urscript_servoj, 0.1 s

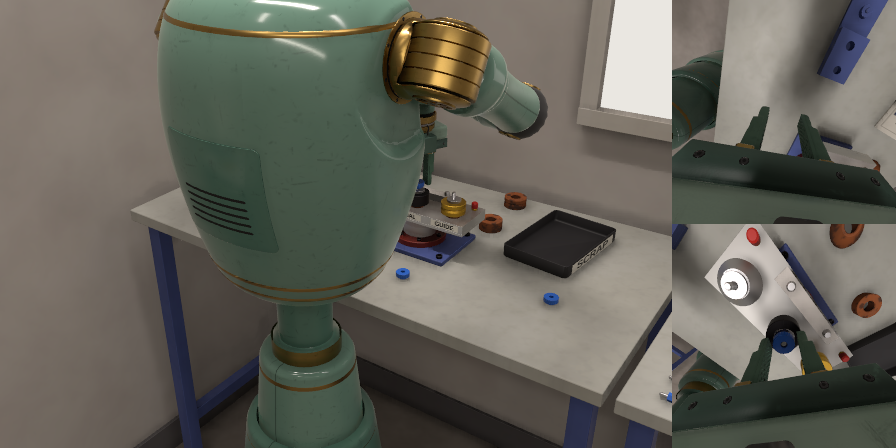R joints 63 3 -84 76 95 -106 -138, 424 35 151, 0 0 -100, 89 -46 0, 36. L joints 55 51 -92 122 81 -92 20, 297 205 111, 0 0 -100, 99 12 0, 40. Torso joints 500. Base. Camera -816 -722 798, 70 55 -46, 61 -79 -3
servoj([1.1063, 0.0547, -1.4579, 1.3210, 1.6555, -1.8434, -2.4067]) # right
rq_move(173) # right
servoj([0.9602, 0.8956, -1.6115, 2.1311, 1.4076, -1.6044, 0.3428]) # left
rq_move(162) # left
set_torso([0.500])
set_base([0.000, 0.000, 0.0000])

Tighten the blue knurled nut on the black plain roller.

servoj([1.0996, 0.0516, -1.4482, 1.3148, 1.6511, -1.8504, -2.6895]) # right
rq_move(255) # right
servoj([0.9602, 0.8958, -1.6114, 2.1304, 1.4078, -1.6039, 0.3418]) # left
